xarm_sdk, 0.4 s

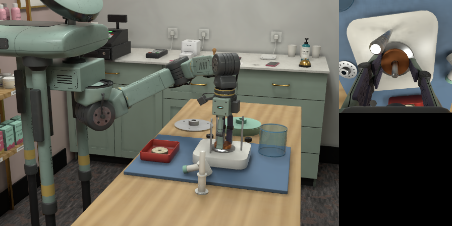R 681 -42 74, 0 0 -100, -12 -99 0, 51. Base. Camera 879 -1408 564, -25 93 -28, 96 26 0
arm.set_servo_cartesian([681.5, -41.8, 74.4, -179.9, 0.1, -7.1])
arm.set_gripper_position(364)
base.move(0.0, 0.0, 0.0)

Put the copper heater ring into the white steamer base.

arm.set_servo_cartesian([681.5, -41.8, 73.5, -179.9, 0.1, -7.1])
arm.set_gripper_position(458)
